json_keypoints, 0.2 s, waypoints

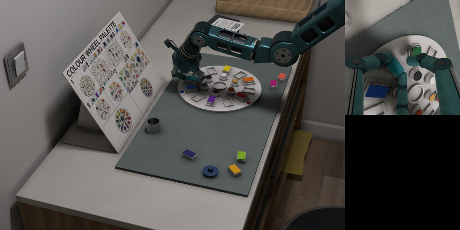R 636 -71 46, 1 -53 -85, -86 -43 26, 33, tips 0 -29 152, 15 9 148, -24 14 152. Base. Camera 104 1583 1121, 28 -76 -58, -94 -33 -3
{"arm": {"points": [634.5, -7.6, 147.4, 658.6, -59.9, 38.9, 612.9, -82.8, 52.7], "thumb": [0.0, -29.4, 152.1], "index": [14.7, 8.5, 148.1], "middle": [-24.3, 14.0, 151.7]}, "base": [0.0, 0.0, 0.000]}

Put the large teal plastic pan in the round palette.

{"arm": {"points": [634.3, -8.9, 147.9, 658.9, -60.1, 38.8, 612.6, -83.5, 52.5], "thumb": [0.0, -30.4, 152.1], "index": [15.2, 9.0, 148.2], "middle": [-25.3, 14.6, 151.7]}, "base": [1.0, 0.0, 0.000]}
